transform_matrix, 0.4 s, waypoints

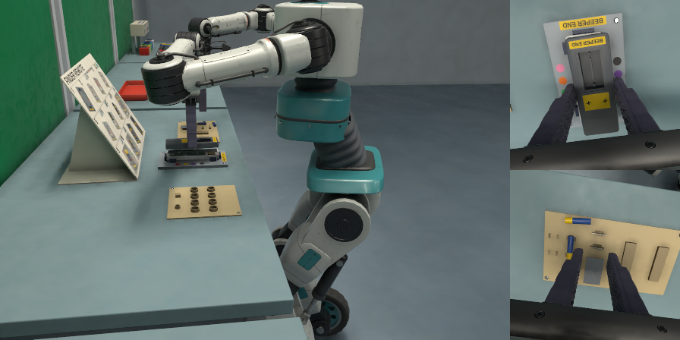R 433 -207 882, 0 0 -100, -33 94 0, 35. L 366 107 865, 0 1 -100, -36 93 1, 53. Base. Camera -32 1239 1252, 18 -91 -37, -98 -19 2
right matrix: -0.944 -0.329 0.000 0.433 -0.329 0.944 -0.003 -0.207 0.001 -0.002 -1.000 0.882; gripper: 0.035
left matrix: -0.935 -0.355 -0.004 0.366 -0.355 0.935 0.010 0.107 0.000 0.011 -1.000 0.865; gripper: 0.053
base: 0.000 0.000 0.000

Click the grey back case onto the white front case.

right matrix: -0.945 -0.327 0.000 0.433 -0.327 0.945 -0.003 -0.208 0.001 -0.003 -1.000 0.883
left matrix: -0.936 -0.353 -0.005 0.366 -0.353 0.936 0.001 0.100 0.004 0.003 -1.000 0.857; gripper: 0.045
